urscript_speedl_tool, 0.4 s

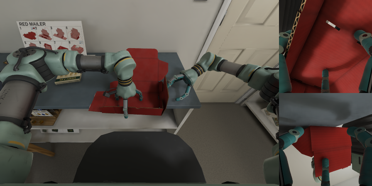R 169 422 392, -78 51 -36, 10 -47 -88, 100, tips 0 -58 147, 50 29 147, -50 29 146. L -61 457 325, -1 100 -5, -84 2 54, 130, tips 0 72 146, 62 -36 147, -65 -38 145. Base. Head 0 49. Camera 1274, 0 75 66, 100 0 0

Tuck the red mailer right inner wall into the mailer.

speedl(in_tool([-0.047, -0.029, 0.046, -0.07, -0.06, -0.15]), a=5) # right
rq_move(72) # right
set_thumb([0.000, 0.000, 0.000]) # right
set_index([0.000, 0.000, 0.000]) # right
set_middle([0.000, 0.000, 0.000]) # right
speedl(in_tool([-0.001, 0.001, 0.000, 0.00, 0.00, 0.00]), a=5) # left
rq_move(27) # left
set_thumb([0.000, 0.000, 0.000]) # left
set_index([0.000, 0.000, 0.000]) # left
set_middle([0.000, 0.000, 0.000]) # left
set_base([0.000, 0.000, 0.000])
set_head([0.00, 0.00])
